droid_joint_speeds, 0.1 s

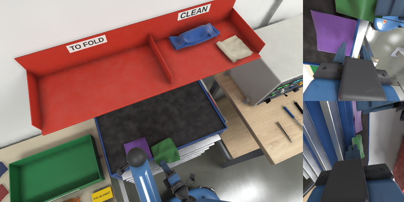R joints -60 -3 83 -72 -50 -4, 446 97 17, 93 15 -34, 34 6 94, 3. L joints -2 9 101 0 -107 -88, 489 202 44, 4 0 -100, -100 1 -4, 44. Torso joints 844. Base. Camera 346 178 991, 42 -15 -90, -37 -93 -2

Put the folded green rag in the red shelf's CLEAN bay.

[-0.04, -0.02, 0.04, -0.01, -0.04, 0.01, 0.96, 0.00, -0.04, 0.08, 0.00, -0.02, 0.00, 0.53, 0.000, 0.000, 0.000, 0.00]
